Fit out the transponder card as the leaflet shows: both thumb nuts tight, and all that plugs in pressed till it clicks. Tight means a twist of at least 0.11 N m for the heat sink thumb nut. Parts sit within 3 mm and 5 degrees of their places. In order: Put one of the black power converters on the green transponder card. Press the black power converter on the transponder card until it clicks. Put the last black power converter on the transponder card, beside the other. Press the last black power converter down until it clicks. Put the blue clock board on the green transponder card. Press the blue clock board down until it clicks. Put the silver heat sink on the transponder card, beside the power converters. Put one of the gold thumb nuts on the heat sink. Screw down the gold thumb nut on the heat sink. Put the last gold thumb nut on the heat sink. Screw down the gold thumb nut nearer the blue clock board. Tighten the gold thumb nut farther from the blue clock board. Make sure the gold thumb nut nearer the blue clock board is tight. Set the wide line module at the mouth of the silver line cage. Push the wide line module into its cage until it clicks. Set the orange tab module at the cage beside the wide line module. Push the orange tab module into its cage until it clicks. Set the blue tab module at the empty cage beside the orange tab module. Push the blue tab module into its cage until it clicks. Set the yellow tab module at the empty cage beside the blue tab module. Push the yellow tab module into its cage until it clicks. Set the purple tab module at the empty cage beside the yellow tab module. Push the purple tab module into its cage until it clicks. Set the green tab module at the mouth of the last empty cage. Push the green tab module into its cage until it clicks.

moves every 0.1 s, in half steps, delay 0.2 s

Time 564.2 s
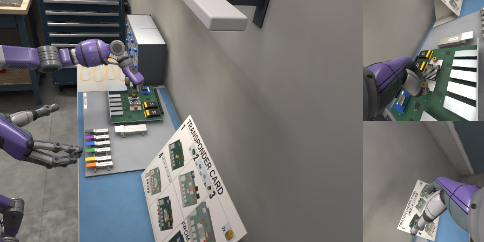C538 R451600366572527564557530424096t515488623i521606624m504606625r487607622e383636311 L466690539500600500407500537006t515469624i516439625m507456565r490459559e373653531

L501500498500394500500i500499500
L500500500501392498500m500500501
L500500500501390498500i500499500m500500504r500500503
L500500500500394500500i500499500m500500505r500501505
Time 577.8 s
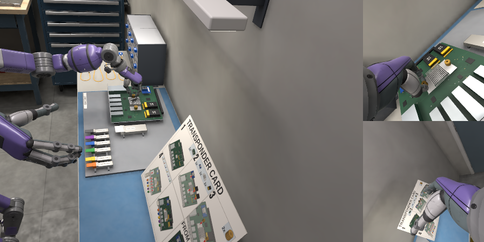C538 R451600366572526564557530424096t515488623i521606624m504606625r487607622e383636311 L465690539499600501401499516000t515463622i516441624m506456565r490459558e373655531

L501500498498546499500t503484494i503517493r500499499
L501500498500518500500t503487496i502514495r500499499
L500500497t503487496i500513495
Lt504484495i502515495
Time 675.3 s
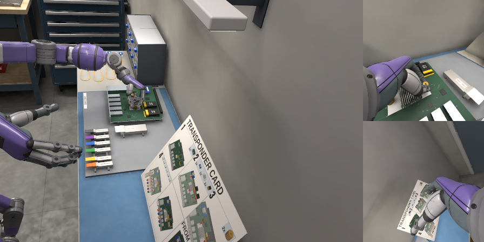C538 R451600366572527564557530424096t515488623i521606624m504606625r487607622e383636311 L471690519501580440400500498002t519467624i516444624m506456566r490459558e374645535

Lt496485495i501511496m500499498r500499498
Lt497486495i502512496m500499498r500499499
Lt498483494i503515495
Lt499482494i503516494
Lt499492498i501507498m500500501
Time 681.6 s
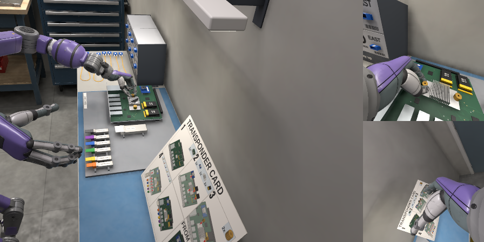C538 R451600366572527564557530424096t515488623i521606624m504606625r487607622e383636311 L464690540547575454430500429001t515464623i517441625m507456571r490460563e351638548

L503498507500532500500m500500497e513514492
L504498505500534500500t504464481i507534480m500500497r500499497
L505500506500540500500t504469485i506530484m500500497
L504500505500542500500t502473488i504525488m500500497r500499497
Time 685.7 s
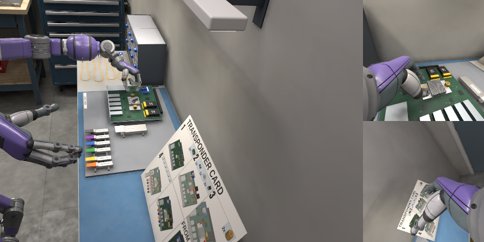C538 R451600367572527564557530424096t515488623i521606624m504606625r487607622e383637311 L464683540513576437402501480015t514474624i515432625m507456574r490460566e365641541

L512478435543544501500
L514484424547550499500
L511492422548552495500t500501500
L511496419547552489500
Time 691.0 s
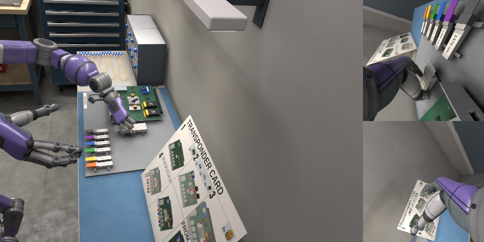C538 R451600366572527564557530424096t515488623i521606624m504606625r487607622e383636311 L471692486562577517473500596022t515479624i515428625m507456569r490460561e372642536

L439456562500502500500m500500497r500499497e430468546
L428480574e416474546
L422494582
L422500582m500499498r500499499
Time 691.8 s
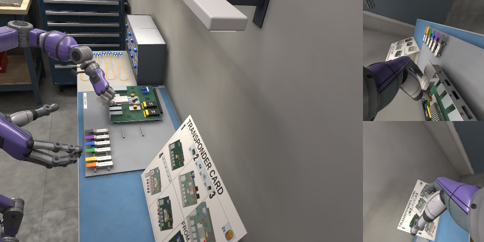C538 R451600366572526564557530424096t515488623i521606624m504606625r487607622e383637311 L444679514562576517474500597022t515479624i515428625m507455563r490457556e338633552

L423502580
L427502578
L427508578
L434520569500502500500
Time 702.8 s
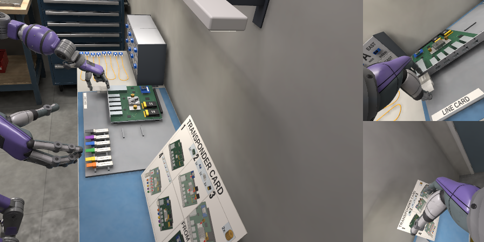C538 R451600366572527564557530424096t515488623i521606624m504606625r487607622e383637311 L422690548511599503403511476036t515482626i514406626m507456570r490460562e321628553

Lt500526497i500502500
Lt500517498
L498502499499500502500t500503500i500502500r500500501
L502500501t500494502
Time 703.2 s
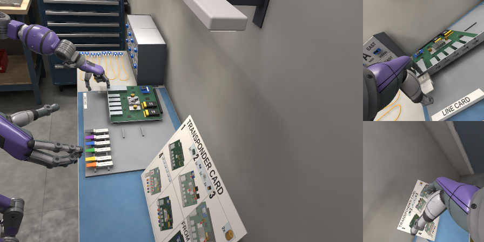C538 R451600366572527564557530424096t515488623i521606624m504606625r487607622e383637311 L423690548511599503403511476056t515502623i515406625m507456574r490460565e321628553

L510500503t500482502i501516501m500500499r500500499
L517500504t502461498i503538497m500500497r500500497
Lt504443485i506557484
L502504501500500500500t500504499i500497500m500500501r500500501
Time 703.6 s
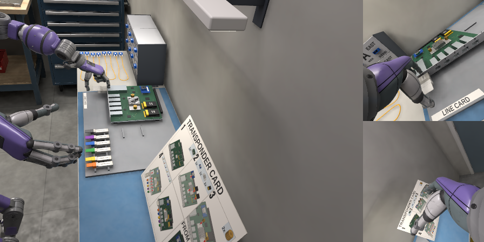C538 R451600366572527564557530424096t515488623i521606624m504606625r487607622e383636311 L424690549511599503403511476045t515493625i515411625m507456574r490460565e323628553

Lt500508499
Lt500516499i500491499
Lt500509499i500493499
Lt500493500i500504500
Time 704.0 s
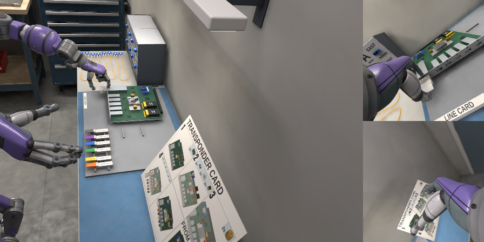C538 R451600366572527564557530424096t515488623i521606624m504606625r487607622e383637311 L425690549511599503404512476042t515492625i515413626m507456574r490460565e323628553

L504502501501500498500t500486500i500512500
L504502501i500514500
L504502501501500498500t500498500i500504500
Lt501481497i502521498m500500498r500500499
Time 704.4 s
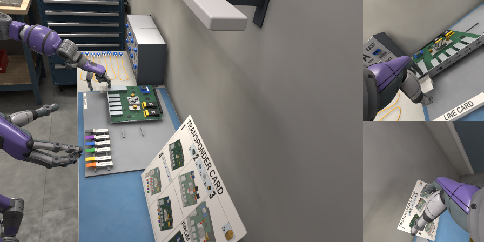C538 R451600366572527564557530424096t515488623i521606624m504606625r487607622e383637311 L425690549512599503404513476036t515487624i515415625m507456574r490460566e323629553

L504504501t504457487i505542488m500500497r500500497
L504504501498500499500t507440470i509558471m500500497
L503504502t508441470m500500497r500500497
Lt500509502i501501501m500500503r500500502
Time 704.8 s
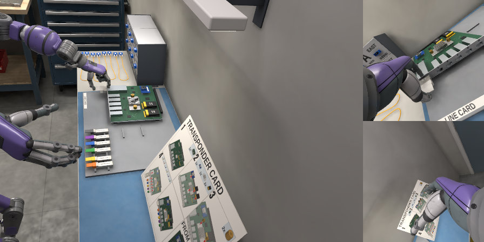C538 R451600366572527564557530424096t515488623i521606624m504606625r487607622e383637311 L426689549513599503404514476025t515479624i513422625m507456572r490460564e324629553

Lt500512502i501502502r500500504
L500502500502500501500t499514502
L498504499i501503500
Lt500501500
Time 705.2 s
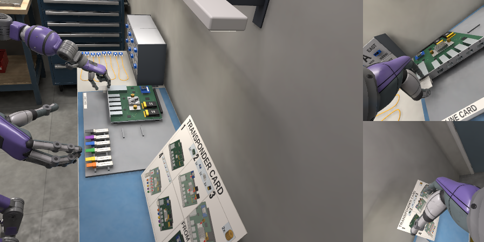C538 R451600366572527564557530424096t515488623i521606624m504606625r487607622e383637311 L427689549514599503404514476026t515480624i515422626m507456574r490460565e324629553

L500506500t500499500i500502500
L504504501
L507504500
L504506501500500500500
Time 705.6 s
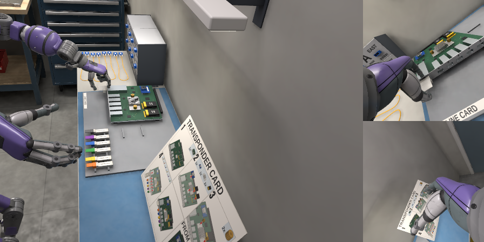C538 R451600366572527564557530424096t515488623i521606624m504606625r487607622e383637311 L427689550514599504404515476030t515485625i515423626m507456574r490460566e324629553

hold
L500506500i500498500
hold
Lt500495500i500506500
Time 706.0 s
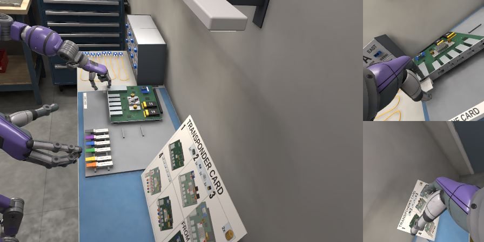C538 R451600366572527564557530424096t515488623i521606624m504606625r487607622e383637311 L427689550515599504404515476029t515484625i515425625m507456574r490460566e324629553

L500504500500500500500t500489500i500505500
L500506500500500497500t500492500i500505500
L498506499t500500499i500507499
Lt501487497i502514497m500500499r500500499
Lt503466489i505534488m500500497r500500497
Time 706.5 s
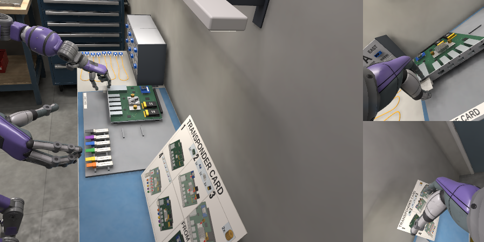C538 R451600366572526564557530424096t515488623i521606624m504606625r487607622e383637311 L428689550517599504404517476025t515481625i514426626m507456574r490460566e324629553

Lt507447474i510550473
Lt509440464i512556463m500500497r500500497
Li513556463m500500497r500500497
Lt509444466i513558462m500500497r500500497
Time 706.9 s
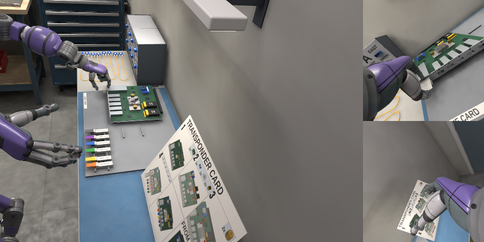C538 R451600366572526564557530424096t515488623i521606624m504606625r487607622e383637311 L427690549516599504404517476021t515477624i514427625m507456571r490460563e324629553

Lt508447468m500500497r500500497
Li513561462m500500497r500499497
Lt508449469m500500497r500499497
Li513561463m500500497r500499497
Lt507451474i511557470
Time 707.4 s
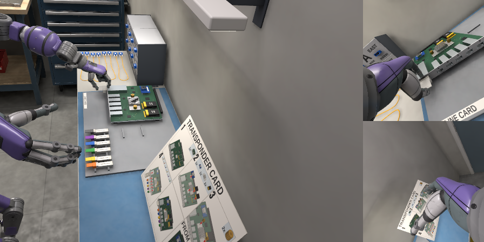C538 R451599366572526564557530424096t515488623i521606624m504606625r487607622e383636311 L426690549516599504404516476019t515473623i514423623m507456566r490459559e323629553

Lt502476492i504530493m500500499r500500501
Lt500501500i500499500m500500502
L508500503
Lt500499499i500496499
Lt500498499i500496500
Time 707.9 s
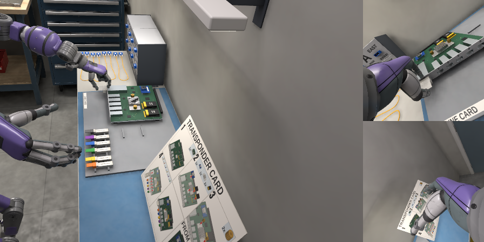C538 R451600366572527564557530424096t515488623i521606624m504606625r487607622e383636311 L427690549516599504404516476023t514478624i514425623m507456566r490459558e324629553

Lt500500499i500495500
Lt500506500i500495501m500500503r500501503
Lt501507501i501498502m500501505r500501505
Lt501507501i501501502m500500505r500501506
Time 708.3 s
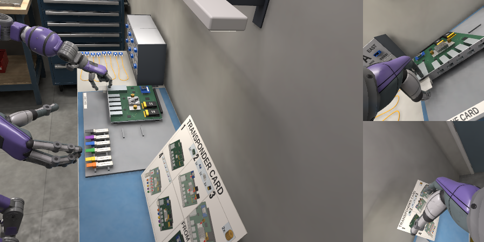C538 R451600366572527564557530424096t515488623i521606624m504606625r487607622e383636311 L427690550516599504404516476028t514480623i514419623m507456567r490459559e324629553

Lt501502501i501503501m500500504
L500496500t500499500i500504500
L500492500t500498500i500504500m500500502r500500501
L500482500
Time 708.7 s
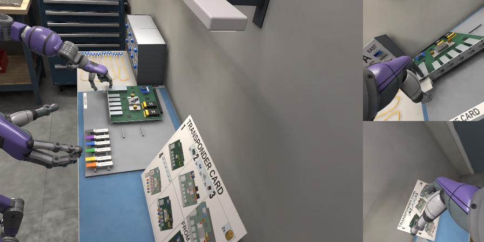C538 R451600366572527564557530424096t515488623i521606624m504606625r487607622e383636311 L428690550516599504404517476034t515487624i515419625m507456573r490460565e324629553

L498474499r500500501
L498474499
L500478500
L502486501i500499500
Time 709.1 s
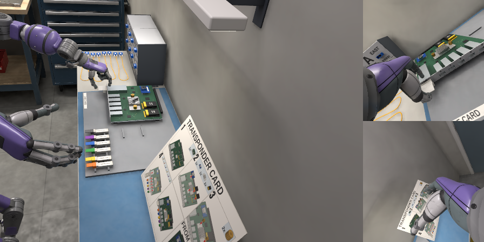C538 R451600366572527564557530424096t515488623i521606624m504606625r487607622e383636311 L427686550516599504404516476031t515485624i515422625m507456574r490460566e323628553

L500494500
hold
hold
L503488485503508502500t500499500i500501500
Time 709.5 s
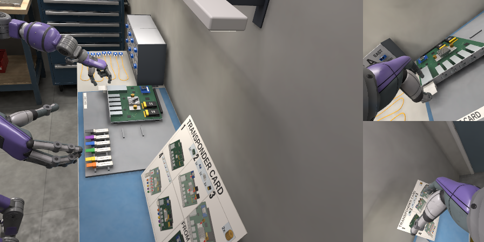C538 R451600366572527564557530424096t515488623i521606624m504606625r487607622e383637311 L428683550516599504404516476031t515485624i515422625m507456574r490460566e323628553

L507476466508516503500t500493500i500506500
L514476436511524505500t500488500i500512500
L520482409515532506500t500489500i500511500
L522494396517536504500t499500500i500501500
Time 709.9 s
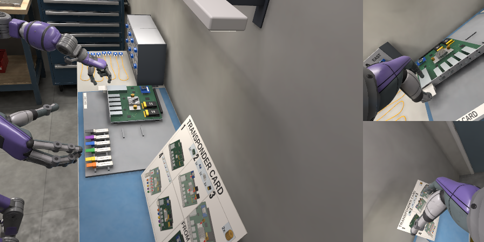C538 R451600366572527564557530424096t515488623i521606624m504606625r487607622e383636311 L428680545515599506402516485026t515482624i515425625m507456574r490460566e325628553

L521500395517536504500t500495499i501505499m500500499r500500499
L521502395518536503500t500498500i500504500m499500500r500499500e557512496
L521500395516536502500i500503500r500499500
L521502395517536500500t500498501i500501501r500500501
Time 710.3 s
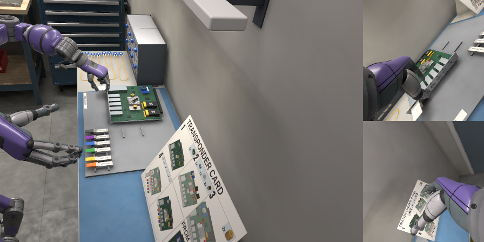C538 R451600366572527564557530424096t515488623i521606624m504606625r487607622e383636311 L433678522514598515402512513015t515474624i516433625m507456574r490460566e337631552

L520504392517536500500t500496499i500503499r500500499
L520502392517536497500t500499500i500501500r500501500
L521500395515536496500t500497499i500503499e576512473
L519502393515536496500t501493498i501507498m500500498r500500498e576508468
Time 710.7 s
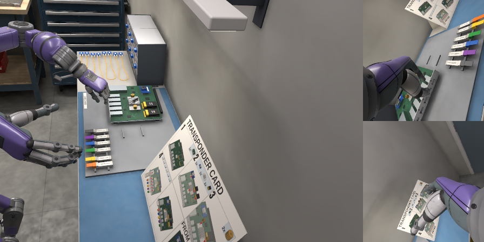C538 R451600366572527564557530424096t515488623i521606624m504606625r487607622e383636311 L437679499520595523409509540009t515470624i516436625m506456574r490459566e352636548

L520502396516536494500t500499500i499500500m500500501r500499500e575510463
L519502393516536492500t500496499i500503499m500500499r500500499e575512457
L517504397514536490500t499505502i499495502m500500501r500500502
L518502395514536490500m500500501
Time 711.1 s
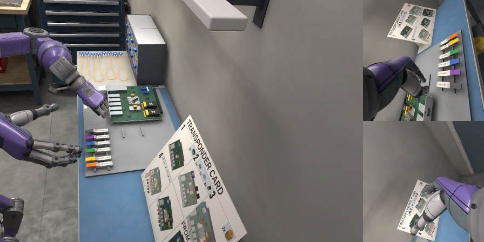C538 R451600366572527564557530424096t515488623i521606624m504606625r487607622e383636311 L442679477531591528424506564004t516467623i516439624m506457573r490459565e369638540

L519502398514536490500r500500501
L517504400513536489500
L517506400511536488500e555502443
L516514411508532489500e544504448
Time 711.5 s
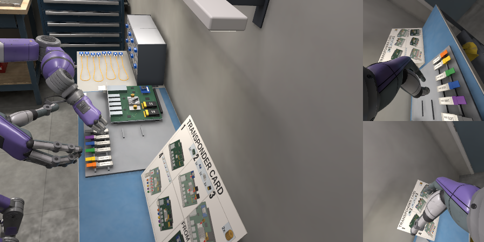C538 R451600366572527564557530424096t515488623i521606624m504606625r487607622e383636311 L446679454545585528444502583010t515471625i515435626m506457574r490460566e383640528

L514524429507526490500e530512458
L509532450504522491500e516518470
L505536469503518492500
L500532486503514495500
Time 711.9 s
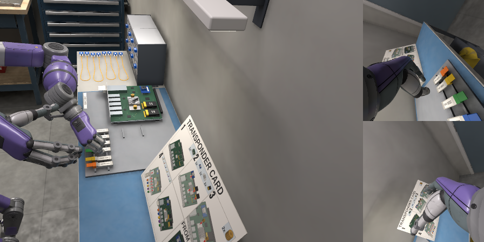C538 R451600366572527564557530424096t515488623i521606624m504606625r487607622e383636311 L450683435557579522464500593010t515471625i515435626m506457574r490460566e391642518

L499524494502510497500
L501510498
L500504500
hold
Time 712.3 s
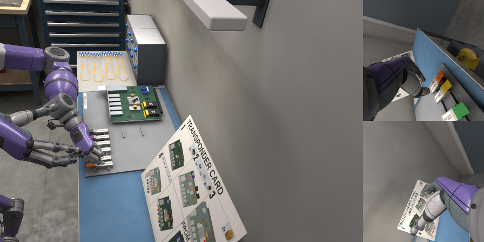C538 R451600366572527564557530424096t515488623i521606624m504606625r487607622e383636311 L450689432561577518473499596010t515471625i515435626m506457574r490460566e390645517

hold
hold
L502506494
L502512487498500499500
L503518485
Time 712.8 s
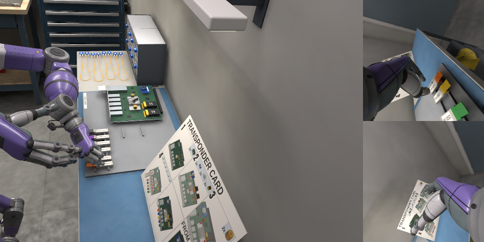C538 R451600366572527564557530424096t515488623i521606624m504606625r487607622e383636311 L451689432562577518473499596010t515471625i515435626m506457574r490460566e391645516

L503518490
L501518496
L498516499
L500510500
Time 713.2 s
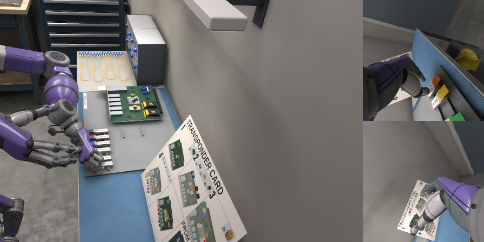C538 R451600366572527564557530424096t515488623i521606624m504606625r487607622e383636311 L451693429562577517473500596010t515471625i515435626m506457574r490460566e391648514

L501508498
L502506497
L505506493
L506504492t503498499
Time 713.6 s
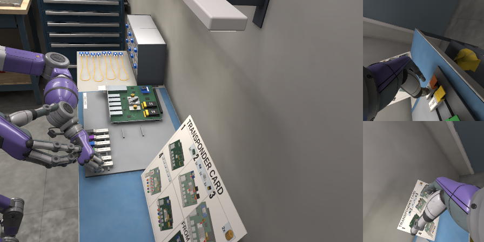C538 R451600366572527564557530424096t515488623i521606624m504606625r487607622e383636311 L451694429562576517473500596011t513472625i515435626m506457574r490460566e391649514

L504504491t504497499
L504504491t505496499
L501502491t505496499
L501496496
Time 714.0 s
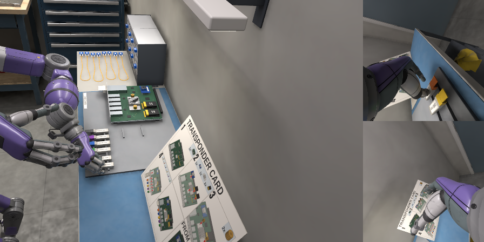C538 R451600367572527564557530424096t515488623i521606624m504606625r487607622e383637311 L452694427562576518473500596012t512473624i515435626m506457574r490460566e392649512

L500488497t506496500
L500484500t504497500
L500486500t500500501
L500492500t497502501
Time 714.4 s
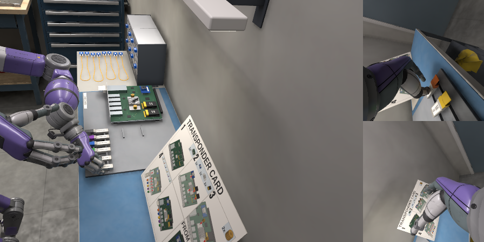C538 R451600366572527564557530424096t515488623i521606624m504606625r487607622e383636311 L452692426562577517473500596008t518469624i515435626m506457574r490460566e392648512

Lt497502500
Lt498501500
hold
L502498501t500501500
L500494507t500501500
